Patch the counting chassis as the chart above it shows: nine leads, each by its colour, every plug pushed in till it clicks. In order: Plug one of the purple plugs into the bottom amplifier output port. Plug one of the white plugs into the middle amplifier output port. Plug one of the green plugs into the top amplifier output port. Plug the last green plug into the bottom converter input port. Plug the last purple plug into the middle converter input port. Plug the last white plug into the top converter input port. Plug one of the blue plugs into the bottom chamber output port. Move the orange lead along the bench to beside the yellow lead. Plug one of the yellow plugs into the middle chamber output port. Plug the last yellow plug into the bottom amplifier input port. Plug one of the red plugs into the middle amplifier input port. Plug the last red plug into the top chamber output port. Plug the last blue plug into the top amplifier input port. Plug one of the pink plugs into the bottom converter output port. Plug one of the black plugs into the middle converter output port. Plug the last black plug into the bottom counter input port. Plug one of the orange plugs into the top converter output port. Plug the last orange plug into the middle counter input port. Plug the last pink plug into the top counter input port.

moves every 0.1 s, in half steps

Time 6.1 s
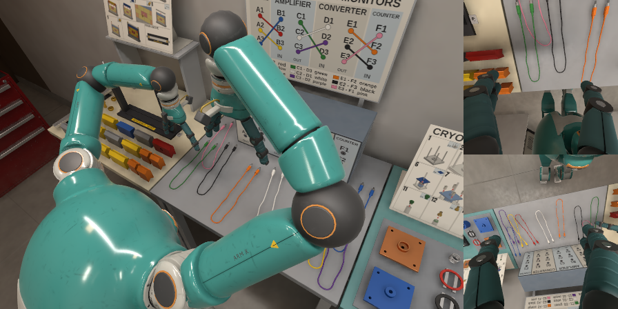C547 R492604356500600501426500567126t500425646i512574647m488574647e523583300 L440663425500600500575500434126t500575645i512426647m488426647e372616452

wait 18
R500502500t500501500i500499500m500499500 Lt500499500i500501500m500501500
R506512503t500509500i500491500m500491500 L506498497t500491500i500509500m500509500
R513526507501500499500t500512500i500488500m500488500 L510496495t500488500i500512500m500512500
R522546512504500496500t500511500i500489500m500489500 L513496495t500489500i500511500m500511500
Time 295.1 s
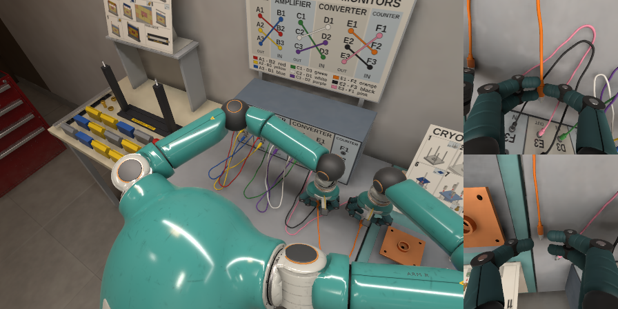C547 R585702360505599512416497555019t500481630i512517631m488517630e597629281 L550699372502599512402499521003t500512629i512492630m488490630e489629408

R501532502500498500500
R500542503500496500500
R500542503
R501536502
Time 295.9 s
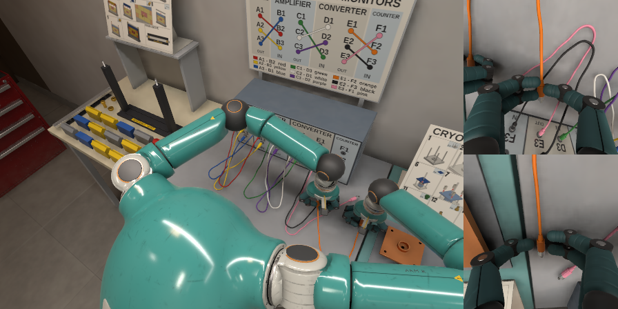C547 R586714360504599512415497553019t500481630i512517630m488517630e598634284 L550699372502599512402499521003t500512629i512492630m488490630e490629408

Rt500505500i500496500m500496500
Ri500495500m500495500
R500502500t500505500
R500502500t500504500i500495500m500495500
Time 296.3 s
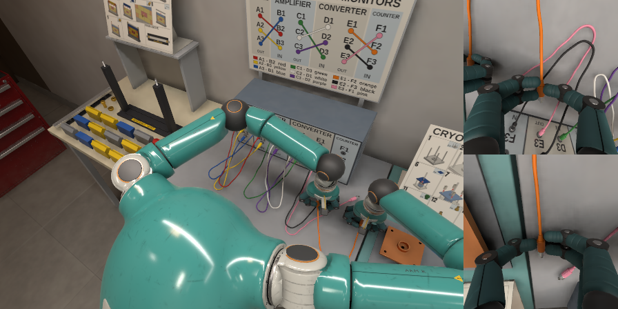C547 R586714360504599512415497553009t500486629i512512630m488513631e598634284 L550699372502599512402499521003t500512629i512492630m488490630e490629408

Ri500496501m500495500
Rt500501500i500496501m500498500
Rt500501499i500499500m500498499
Rt500507495i500494497m500493496
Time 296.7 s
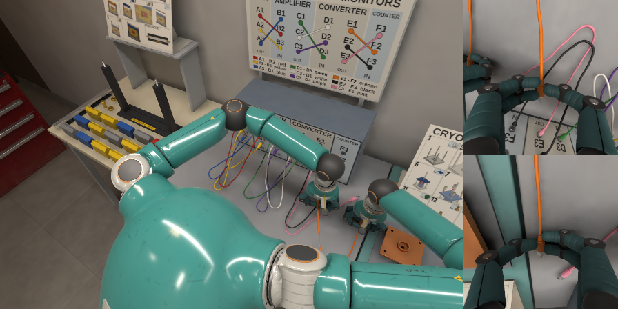C547 R586714360504599512415497553007t500487630i512510631m488511631e598634284 L550699372502599512402499521003t500512629i512492630m488490630e490629408

Rt500512492i500491495m500489494
Rt500514491i500489494m500488493
Rm500489494
R500502500
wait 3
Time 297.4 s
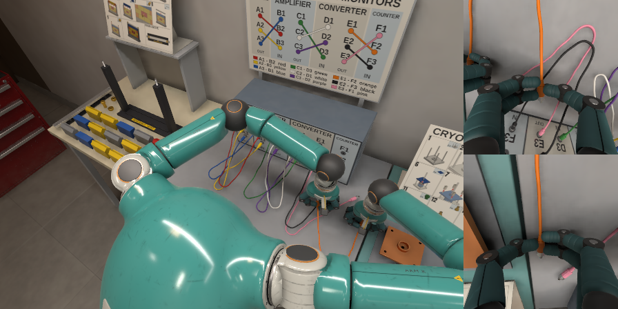C547 R586714360504599512415497553004t500489629i512509630m488510630e598634284 L550699372502599512402499521003t500512629i512492630m488490630e490629408

R500496500
R500486500
R500472500
R500462500
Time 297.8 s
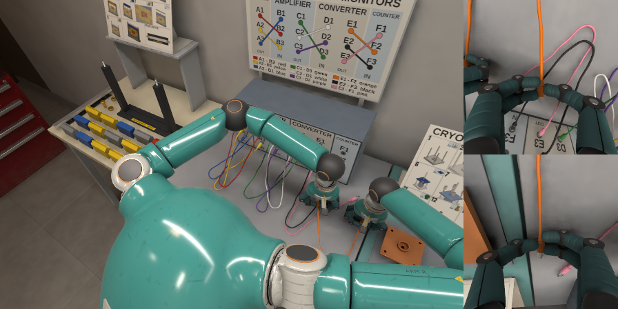C547 R586711360504599512415497553004t500489629i512509630m488510630e598633283 L550699372502599512402499521003t500512629i512492630m488490630e490629408

R500466500
R500476500
R500488500
R500496500
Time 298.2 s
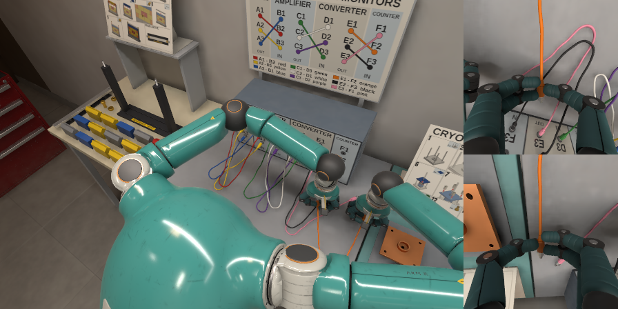C547 R586706360504599512415497553004t500489629i512509630m488510630e598631282 L550699372502599512402499521003t500512629i512492630m488490630e490629408

hold
hold
R501484502
R501466502
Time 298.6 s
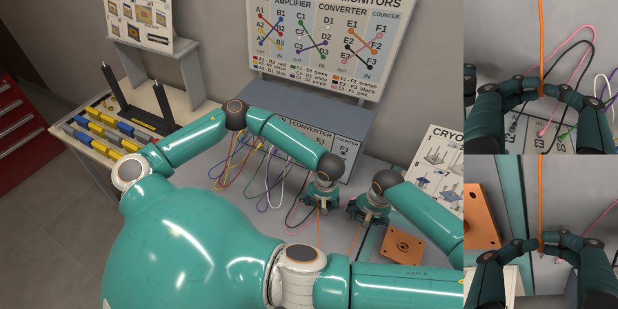C547 R586705360504599512415497553004t500489629i512509630m488510630e598631282 L550699372502599512402499521003t500512629i512492630m488490630e490629408

R500440500 L498496501
R498420501 L500490503
R498412507 L496472508500502500500
R497414513 L494452515500504500500
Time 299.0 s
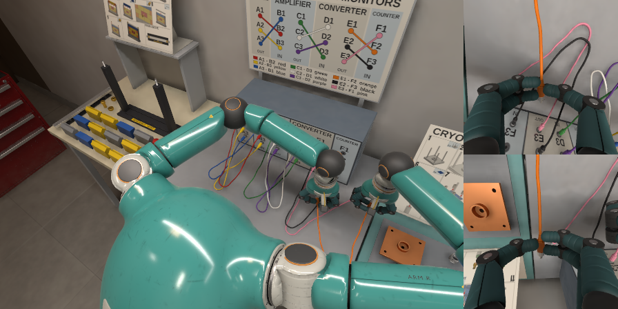C547 R585686361504599512415497553004t500489629i512509630m488510630e597626281 L549695373502599512402499521003t500512629i512492630m488490630e489627409

R492418519499498498500e501482520 L492428522500506500500
R489422522 L490410526500508500500
R489424524 L490400529500510500500
R489428527 L490400529500510500500e472442510
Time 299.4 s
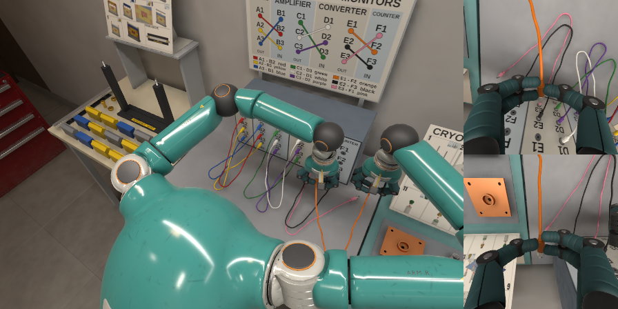C547 R583671365505599512415498552004t500489629i512509630m488510630e597623286 L547678378503599512404500527003t500512629i512492630m488490630e484618412

R488434530 L489410534500510500500
R485442535499502498500 L485420543500512500500
R478458549 L481442559498516501500
R473474563 L475464574500522500500
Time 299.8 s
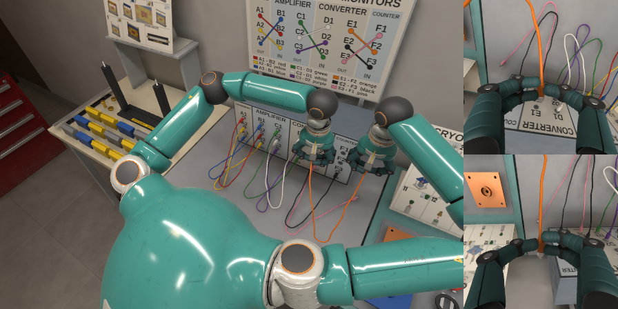C547 R580659373505599512415498553004t500489629i512509630m488510630e598622298 L544661388505599511407500536003t500512629i512492630m488490630e477610417

R468492572499500498500 L471484588500526500500
R466508573 L469498589500526500500e445508549
R472530564499502498500 L473510578500522500500e451510542
R478552549 L479520560500518500500
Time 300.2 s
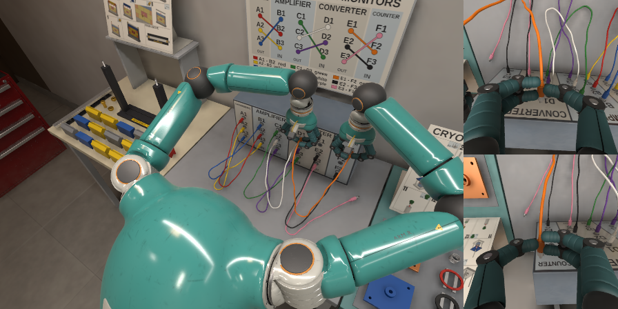C547 R572661390506599510416500554004t500489629i512509630m488510630e596624316 L537660408507599510416501554003t500512629i512492630m488490630e465611427

R485576533 L487528541501514502500
R490594523e503536513 L491534528501508502500
R493596516 L493532521500506500500
R493586513 L495528519500504500500
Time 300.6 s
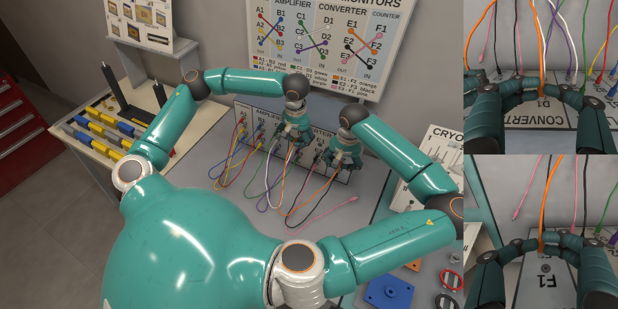C547 R570681395507599510416500554004t500489629i512509630m488510630e596631321 L535667414507599510420500560003t500512629i512492630m488490630e461616431

R493566511 L496522514500504500500
R495544507 L496518508
R498520501500500500500
hold
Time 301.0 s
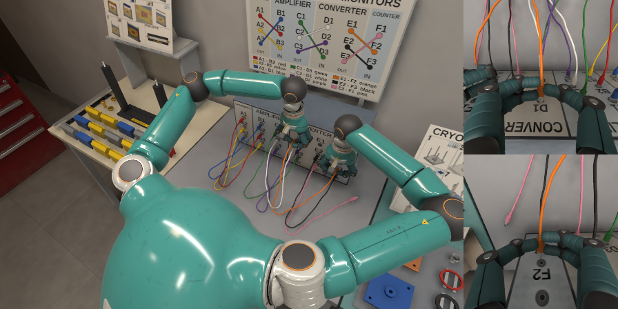C547 R570689396507599510416500554004t500489629i512509630m488510630e596636322 L535670415507599510420500561003t500512629i512492630m488490630e460618433

R500500500
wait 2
R503500503
R502500506
R505500509500498500500
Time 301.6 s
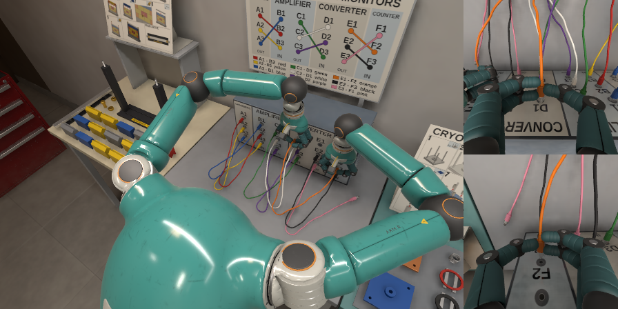C547 R570689397507599510416500554004t500489629i512509630m488510630e596636323 L535670415507599510420500561003t500512629i512492630m488490630e460618433

R506500511
R507500512
R507500512500500497500
R507500512
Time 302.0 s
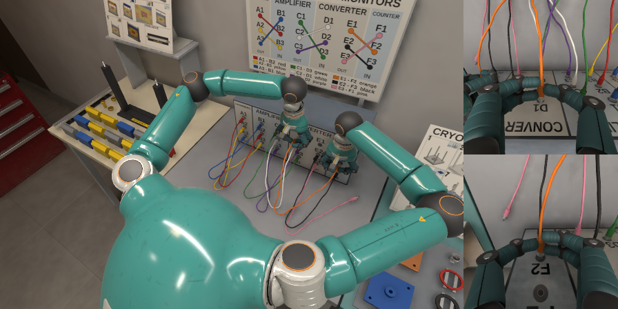C547 R572689399508599510415501553004t500489629i512509630m488510630e596637325 L535670415507599510420500561003t500512629i512492630m488490630e460618433

R507500512500500500500
R508500514
R511500517
R511498517
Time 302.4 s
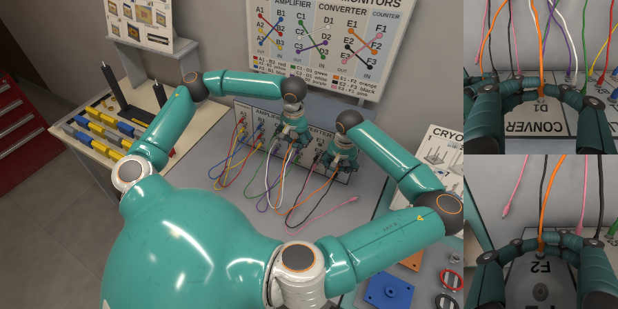C547 R573690400507599509415501553004t500489629i512509630m488510630e595637326 L534670415507599510420500561003t500512629i512492630m488490630e460618433

R510498515
R507500512
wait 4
Rt500511493i500491496m500490495
R505500506t500505496i500497498m500496497
R504500505t500497500i500505501m500503500
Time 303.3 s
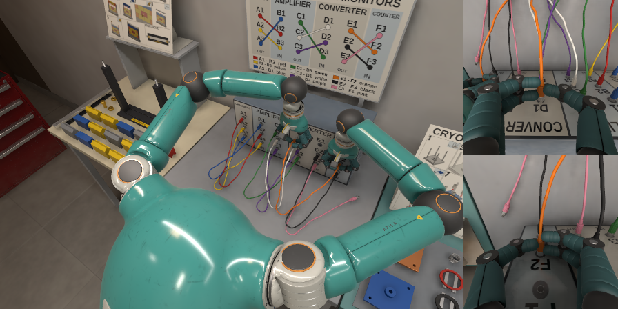C547 R573689401507599510415501553004t500489629i512509630m488510630e595637326 L534670415507599510420500561003t500512629i512492630m488490630e460618433

R501500502t500494501i500507501m500506500
R499498498t500494501i500508501m500507501
R496494495t500495501
R497480487i500503500 L504500499
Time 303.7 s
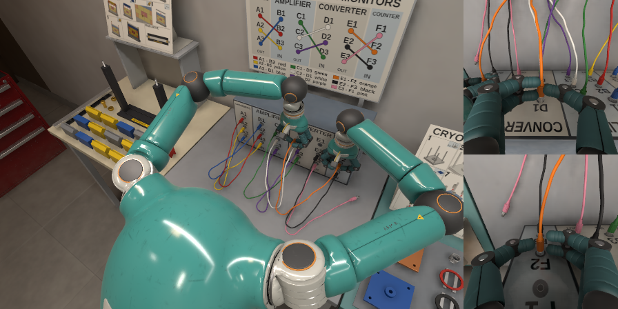C547 R573689401507599510415501553017t500483630i512516631m488516631e595637326 L535670415507599510420500561003t500512629i512492630m488490630e460618433

R501470479t500499500m500501500 L513502494
R516470462500502500500e510476461 L533504486500502500500
R533476448501504502500 L552508479
R542488441501504502500 L566520473
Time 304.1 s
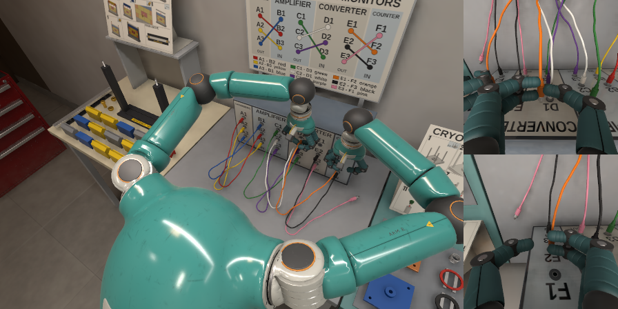C547 R576683393507599511416500554019t500482629i512517631m488517631e597633317 L541671413507599509421500561003t500512629i512492630m488490630e466619429

R543504442498504501500 L566532473
R531508459498504501500 L547534482
R518506478 L527530491e520508484
R508504491 L510518497e508504494
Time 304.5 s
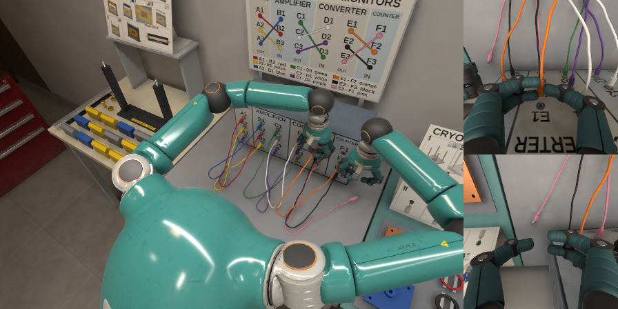C547 R583684384507599510418500557019t500482629i512517631m488517631e599632307 L552678409507599509421500561003t500512629i512492630m488490630e476623423

Le502500499
hold
hold
hold
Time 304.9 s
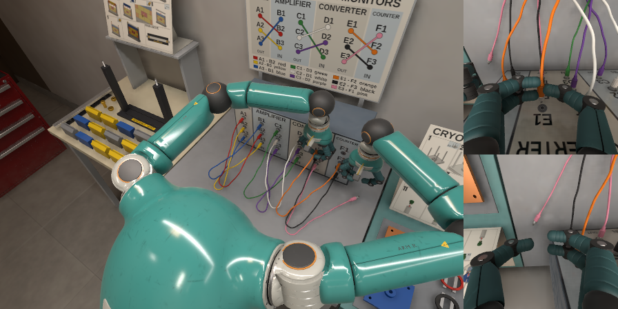C547 R583684384507599510417500556019t500482629i512517631m488517631e599632306 L552678409507599509421500561003t500512629i512492630m488490630e476623422

hold
L501498504
L502498506
L505500509
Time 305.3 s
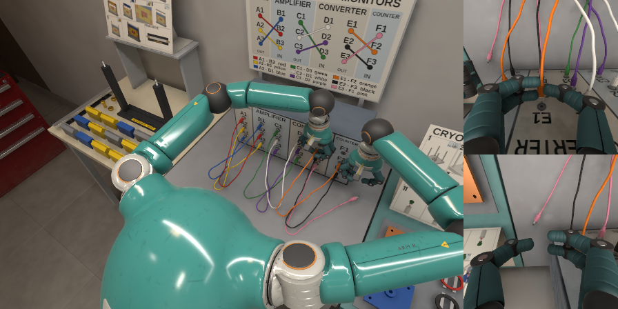C547 R583684384507599510418500557019t500482629i512517631m488517631e599632306 L552678410507599509421500561003t500512629i512492630m488490630e476623422

L508500509
L509500511
L509500511
L507500512
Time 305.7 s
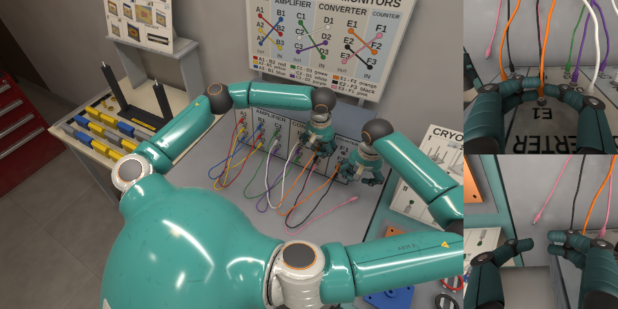C547 R583684384507599510418500557019t500482629i512517631m488517631e599632306 L554678412507599509421500561003t500512629i512492630m488491630e477623422

L507500512
L511498514
L513498516
L511498517
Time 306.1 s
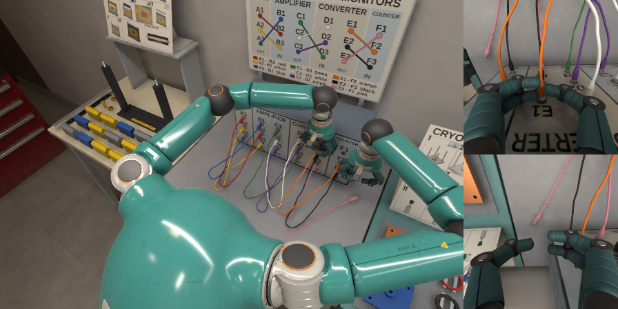C547 R583684383507599510418500557019t500482629i512517631m488517631e599632306 L555678413507599509421500561003t500512629i512492630m488491630e478624421

L512500518
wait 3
L508500509t500486491m500511494
L506500508t500490494i500506497m500507496
L505500506t500499498i500498500m500499499
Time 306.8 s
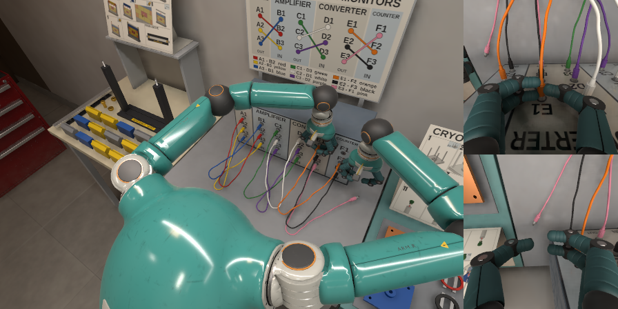C547 R583684384507599510418500557019t500482629i512517631m488517631e599632306 L555678414507599509421500561003t500512629i512492630m488491631e478624421

L503500503t500505500i500493501m500494500
L500498500t500505500i500492501m500493500
L499494496
R500502500500502500500 L494482489t500504500i500496500m500496500
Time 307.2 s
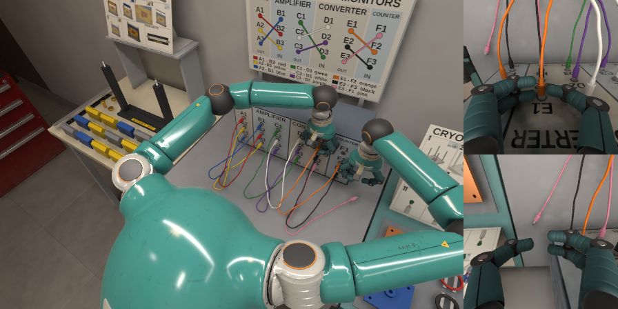C547 R583684384507599510418500557019t500482629i512517631m488517631e599632306 L555677414507599509421500561014t500516629i512485631m488485630e478623421

R500506500500506500500 L492470486500498500500t500502500m500498500
R503514500501514502500 L492468486
R504524499501522502500 L493476485500498500500
R504532499501530502500 L497486484500496500500
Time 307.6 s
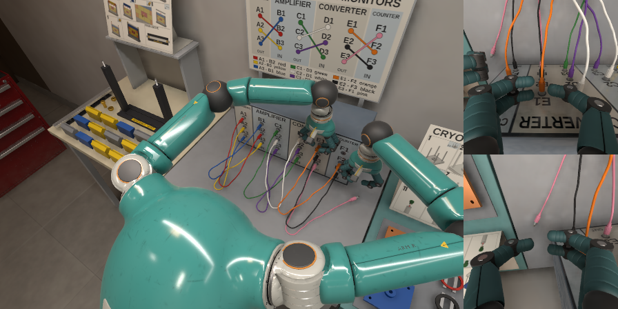C547 R584687384507599510424499565019t500482629i512517631m488517631e599633306 L554671411508599510420500560018t500518629i512483630m488483630e477620421

R506538501501536502500 L499494486500496500500
R507540499501538502500 L499496486500496500500
R507540499501538502500 L499498486500496500500
R506536498501534502500 L499498486502496499500
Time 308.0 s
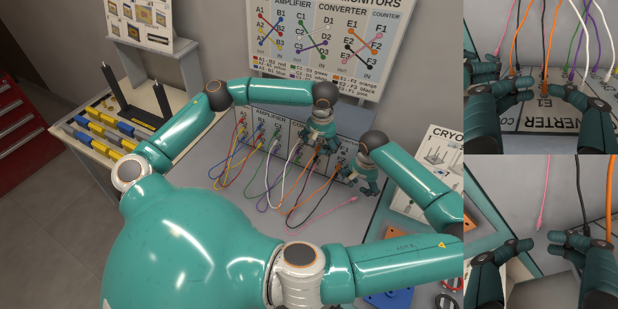C547 R585695384509599509444497583019t500482629i512517631m488517631e600637307 L553670407507599510418500557018t500518629i512483630m488483630e478619420

R506534501501532502500 L498498488502496499500
R504526499501524502500e500504503 L498498491
R503518500500516500500 L498498494500498500500
R503506500502508499500
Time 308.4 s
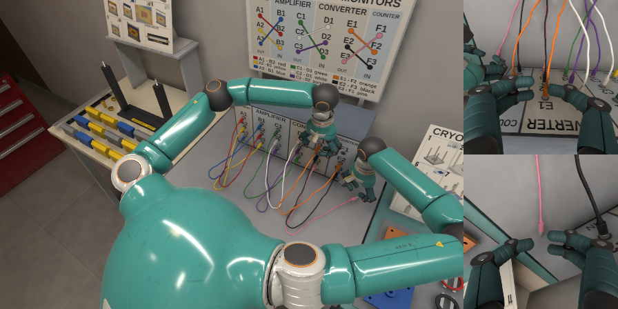C547 R586701384510599508461496592019t500482629i512517631m488517631e600638307 L553670405508599511417500556018t500518629i512483630m488483630e478619420

L500500500
R499500498
hold
R500502500
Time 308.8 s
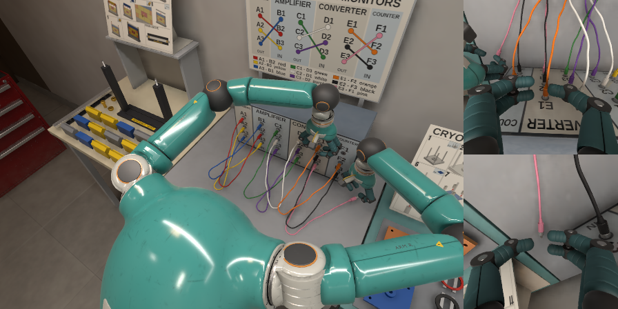C547 R586701384510599508462496592019t500482629i512517631m488517631e600638307 L553670405508599511417500555018t500518629i512483630m488483630e478619420

R498510501
R496520501
R496532501498498501500
R494540502
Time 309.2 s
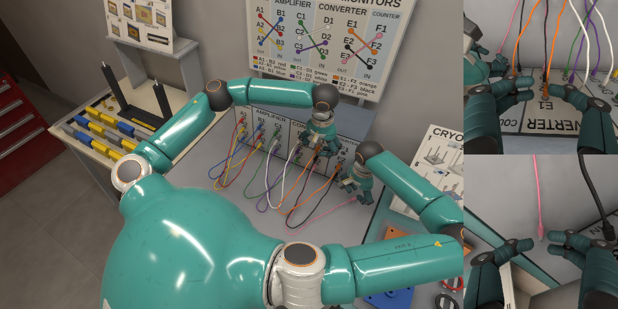C547 R586706384510599508461496592019t500482629i512517631m488517631e600640308 L553670405508599511417500555018t500518629i512483630m488483630e478619420

R496542501500498500500
R497536500
R498526501
R498518501
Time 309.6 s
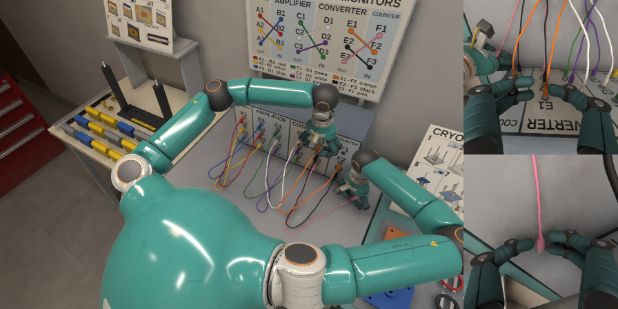C547 R585713384510599508461497592019t500482629i512517631m488517631e599644309 L553670405508599511417500556018t500518629i512483630m488483630e478619420

R500508500
hold
Rt500505500i500496500m500496500
Rm500495500
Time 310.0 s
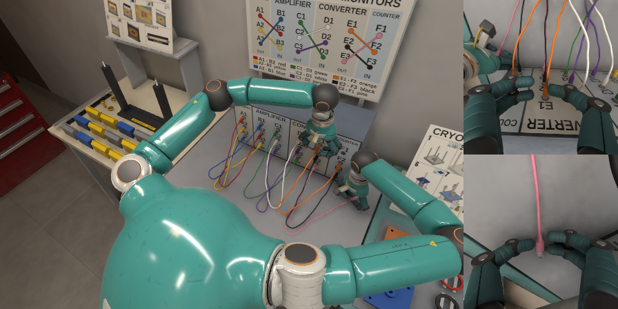C547 R585714384510599508461496592015t500484629i512516630m488516631e599644309 L553670405508599511417500556018t500518629i512483630m488483630e478619420

R502504499t500505500i500495500m500495500
Ri500496501m500495500
Rt500503501i500496501m500495500
Rt500497501i500496501m500500499
